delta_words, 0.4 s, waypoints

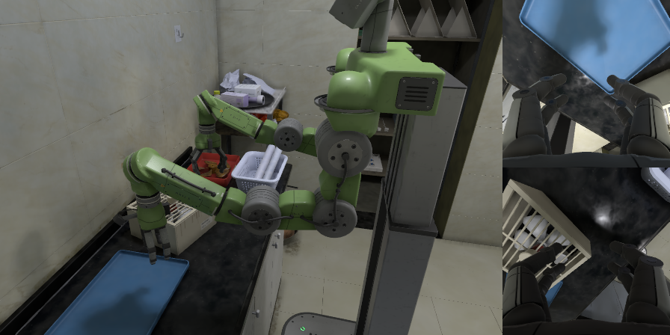R -159 574 1178, -1 100 -1, 95 1 30, 70, tips 18 -43 146, 18 43 147, -18 43 146, -18 -44 146. L -258 613 756, 1 100 0, -45 0 89, 60, tips 18 38 146, 18 -38 146, -18 -38 146, -18 37 146. Base. Camera 788, 0 43 90, 100 0 0

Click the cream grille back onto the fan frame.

R right 27 up 2 away 18 tipaway 0 open 1t500499500i500501500m500500500r500500500 L right 0 tipaway 0t501500500i500500500m500501500r500499500 B500500500
